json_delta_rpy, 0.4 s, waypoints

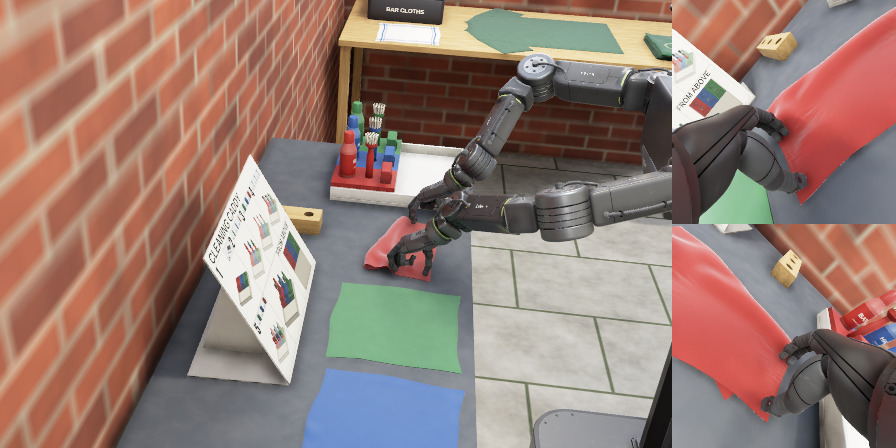R 584 -141 19, 1 0 -100, 98 -17 1, 54, tips 13 6 105, 20 73 105, 5 73 105, -8 33 56, -18 33 50. L 617 81 17, 1 0 -100, -99 17 -1, 54, tips 13 -6 104, 20 -73 105, 5 -73 105, -8 -34 55, -18 -33 50. Base. Camera 637 1603 996, 9 -86 -50, -99 -13 4

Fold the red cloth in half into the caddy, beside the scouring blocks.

{"right": {"position": {"x": 0.3, "y": -0.8, "z": -4.0}, "thumb": {"thumb_x": 0.1, "thumb_y": 0.1, "thumb_z": 0.0}, "index": {"index_x": 0.0, "index_y": -0.1, "index_z": 0.0}, "middle": {"middle_x": 0.0, "middle_y": 0.3, "middle_z": -0.2}, "ring": {"ring_x": -0.1, "ring_y": 0.0, "ring_z": -0.4}, "little": {"little_x": 0.2, "little_y": 0.0, "little_z": 0.0}}, "left": {"position": {"x": -0.1, "y": 0.3, "z": -3.6}, "grip": 0.68, "thumb": {"thumb_x": 0.1, "thumb_y": -0.1, "thumb_z": 0.0}, "middle": {"middle_x": -0.2, "middle_y": 0.5, "middle_z": 0.0}, "ring": {"ring_x": 0.0, "ring_y": 0.0, "ring_z": 0.1}, "little": {"little_x": 0.2, "little_y": 0.0, "little_z": 0.0}}, "base": {"forward": 0.0, "left": 0.2, "turn_left": 0.0}}
